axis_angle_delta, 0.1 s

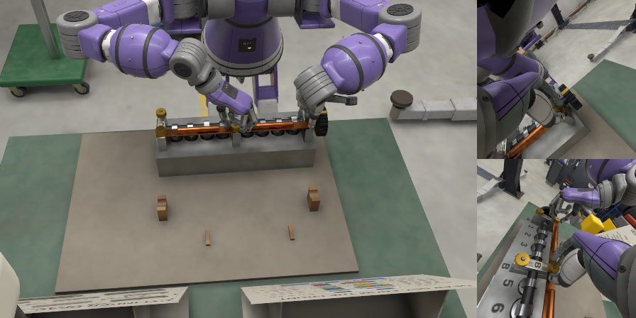R 426 -64 156, 0 -1 -100, 26 96 -1, 25, tips 14 27 124, 24 68 125, 6 66 124, -10 40 63. L 420 125 158, 0 1 -100, 99 -17 0, 16, tips 16 -28 124, 24 -58 125, 6 -60 125, -11 -43 56. Base. Camera 1261 -134 1001, -65 6 -76, 8 100 1

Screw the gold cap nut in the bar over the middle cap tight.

right position: 0.1 -0.1 0.0; rotation: 0.02 0.02 1.00 28.0; gripper: 2.6; thumb: 0.0 0.0 0.0; index: 0.0 0.0 0.0; middle: 0.0 0.1 0.0; ring: 0.0 0.0 0.1
left position: -0.1 -0.4 0.0; rotation: -0.51 -0.03 -0.86 0.5; gripper: 0.1; thumb: -0.8 -3.0 -1.2; index: -0.3 1.5 -0.6; middle: -0.1 1.4 -0.6; ring: 0.0 0.0 0.0
base: 0.0 0.0 0.0
